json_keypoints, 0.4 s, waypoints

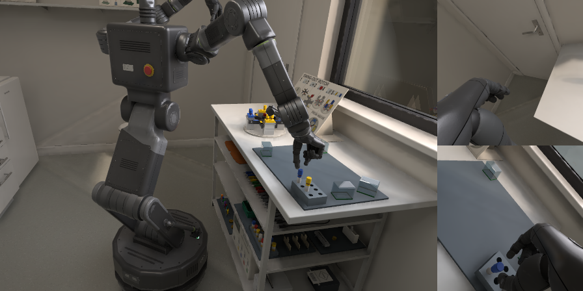R -141 -684 942, 0 0 -100, 85 -52 0, 14, tips 15 27 124, 15 68 126, 6 43 74, -10 40 66, -21 39 59. L 497 -69 1339, 0 0 -100, -100 0 0, 96, tips 15 12 123, 21 -106 124, 4 -106 125, -13 -107 122, -28 -104 102. Base. Camera -1015 -754 1367, 84 36 -41, 41 -91 4
{"right": {"points": [-140.7, -684.7, 1062.1, -155.2, -675.4, 942.2, -126.3, -693.0, 942.1], "thumb": [14.8, 26.6, 124.3], "index": [14.8, 67.8, 125.6], "middle": [6.3, 42.9, 73.8], "ring": [-9.6, 40.4, 65.6], "little": [-21.4, 39.5, 59.1]}, "left": {"points": [497.1, -69.1, 1459.1, 439.4, -69.3, 1338.9, 555.4, -69.3, 1339.2], "thumb": [15.1, 12.0, 123.1], "index": [21.1, -105.7, 124.2], "middle": [4.0, -106.2, 125.3], "ring": [-12.5, -106.9, 121.5], "little": [-28.1, -104.4, 102.2]}, "base": [0.0, 0.0, 0.000]}

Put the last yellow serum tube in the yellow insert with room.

{"right": {"points": [-139.1, -683.6, 1062.4, -153.8, -674.3, 942.4, -124.7, -691.9, 942.3], "thumb": [14.7, 26.7, 124.3], "index": [14.6, 67.4, 125.5], "middle": [6.2, 43.1, 74.1], "ring": [-9.7, 40.4, 65.6], "little": [-21.1, 39.4, 58.6]}, "left": {"points": [496.9, -69.0, 1459.2, 439.3, -69.2, 1339.0, 555.3, -69.2, 1339.4]}, "base": [0.0, -0.1, 0.000]}
